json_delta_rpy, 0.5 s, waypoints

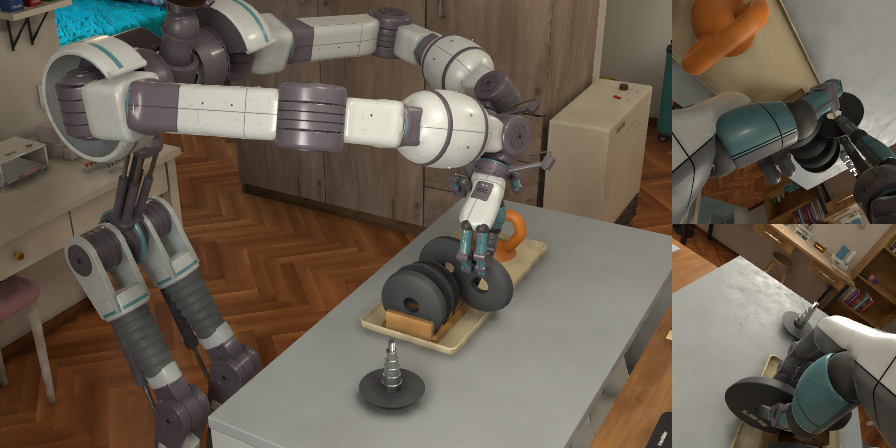R 742 102 131, 0 0 -100, -3 -100 0, 21, tips 22 37 154, 34 79 154, 9 79 155. L 629 240 228, 1 -100 0, 1 0 100, 0, tips 123 -79 91, 29 -60 150, 7 -61 148. Base. Camera 1369 -1358 1004, -49 75 -45, 84 54 -3

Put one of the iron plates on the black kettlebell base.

{"right": {"position": {"x": -0.1, "y": 0.2, "z": -0.2}, "rotation": {"roll": 0.0, "pitch": 0.0, "yaw": 0.3}, "grip": 0.08, "thumb": {"thumb_x": -0.8, "thumb_y": 7.4, "thumb_z": 0.0}, "index": {"index_x": 0.0, "index_y": -3.5, "index_z": 0.0}, "middle": {"middle_x": 0.0, "middle_y": -4.4, "middle_z": -0.3}}, "left": {"position": {"x": -0.2, "y": -0.2, "z": 0.1}, "rotation": {"roll": 0.5, "pitch": 0.0, "yaw": 0.0}, "thumb": {"thumb_x": 0.5, "thumb_y": 0.1, "thumb_z": 0.2}, "index": {"index_x": 0.1, "index_y": -0.4, "index_z": 0.2}, "middle": {"middle_x": 0.0, "middle_y": 0.1, "middle_z": 0.0}}, "base": {"forward": 0.0, "left": 0.3, "turn_left": 0.0}}
